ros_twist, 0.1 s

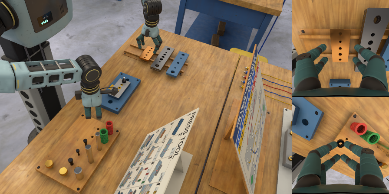R 429 -202 91, 0 0 -100, 58 -81 0, 14, tips 19 -14 131, 19 16 131, -19 8 128, -19 -8 128. L 418 313 62, 0 0 -100, 100 0 0, 66, tips 19 41 131, 19 -41 132, -19 -41 131, -19 41 130. Camera 791 -629 803, -24 62 -74, 90 43 7

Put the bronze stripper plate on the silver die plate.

right_twist: {linear: {x: -0.032, y: 0.228, z: 0.024}, angular: {x: -0.04, y: 0.01, z: 0.82}}
right_gripper: {position: 0.000}
right_thumb: {thumb_x: 0.000, thumb_y: 0.000, thumb_z: 0.000}
right_index: {index_x: 0.000, index_y: 0.000, index_z: 0.000}
right_middle: {middle_x: 0.000, middle_y: 0.000, middle_z: 0.000}
right_ring: {ring_x: 0.000, ring_y: 0.000, ring_z: 0.000}
left_twist: {linear: {x: 0.000, y: 0.000, z: 0.000}, angular: {x: 0.00, y: 0.00, z: 0.00}}
left_gripper: {position: 0.067}
left_thumb: {thumb_x: 0.000, thumb_y: 0.000, thumb_z: 0.000}
left_index: {index_x: 0.000, index_y: 0.000, index_z: 0.000}
left_middle: {middle_x: 0.000, middle_y: 0.000, middle_z: 0.000}
left_ring: {ring_x: 0.000, ring_y: 0.000, ring_z: 0.000}
